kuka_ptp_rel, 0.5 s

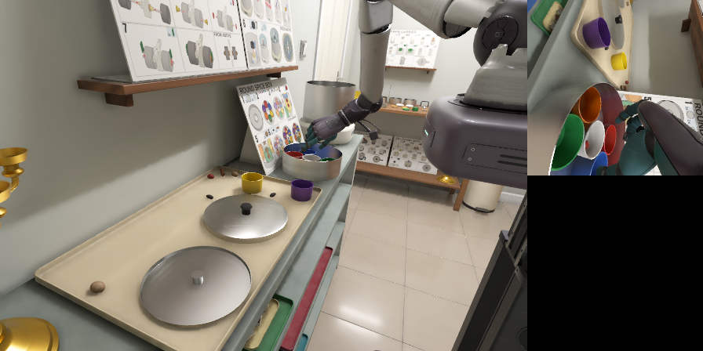R joints 40 69 -24 92 -81 -68 -22, 456 -349 81, 53 -31 -79, 51 86 0, 50, tips 15 3 124, 15 91 125, 6 44 74, -10 40 66, -21 39 59. Torso joints 864. Base. Camera 199 620 400, 38 -84 -40, -90 -43 4

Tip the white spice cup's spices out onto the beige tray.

PTP_REL {A1 0.74, A2 4.08, A3 1.04, A4 -2.61, A5 1.61, A6 0.55, A7 -1.68}
GRIP(49.8)
